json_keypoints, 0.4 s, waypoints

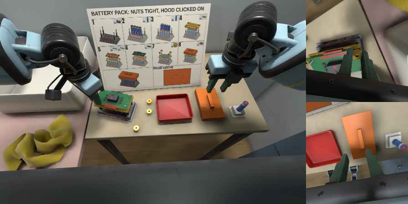R 461 -226 926, 1 0 -100, 1 -100 0, 36. L 461 181 893, 1 0 -100, 66 75 1, 18. Base. Head -3 58. Camera 183 -3 1297, 53 -3 -84, -5 -100 0
{"right": {"points": [459.0, -225.9, 1045.8, 460.2, -198.3, 925.6, 460.9, -254.5, 925.9]}, "left": {"points": [459.7, 180.7, 1013.0, 473.3, 195.1, 893.1, 448.2, 166.5, 892.9]}, "base": [0.0, 0.0, 0.000], "head": [-0.050, 1.006]}

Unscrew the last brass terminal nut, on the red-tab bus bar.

{"right": {"points": [459.2, -225.9, 1045.5, 460.3, -198.3, 925.4, 461.1, -254.6, 925.6]}, "left": {"points": [460.8, 180.0, 1013.0, 458.6, 196.2, 893.1, 464.7, 164.7, 893.0]}, "base": [-0.1, 0.0, 0.000], "head": [-0.050, 1.004]}
